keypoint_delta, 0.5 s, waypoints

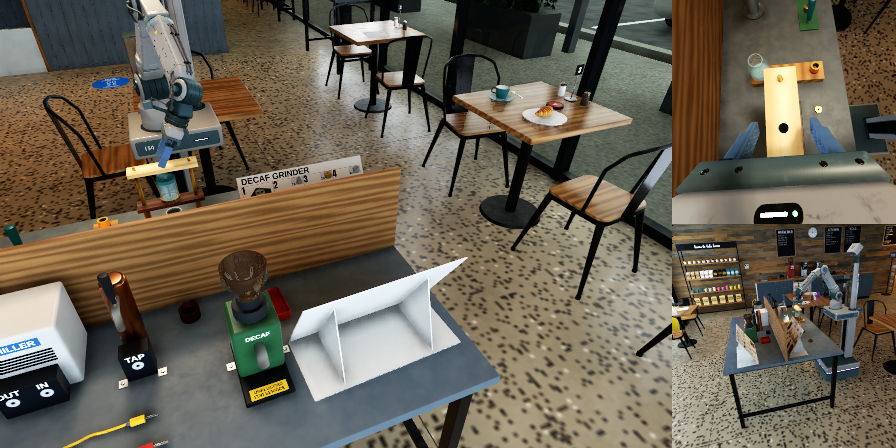R -545 627 1231, -48 85 -20, -38 0 92, 72. Base. Camera 949, 0 58 81, 100 1 0

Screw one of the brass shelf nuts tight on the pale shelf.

R404480558553521525543521493 B500500500
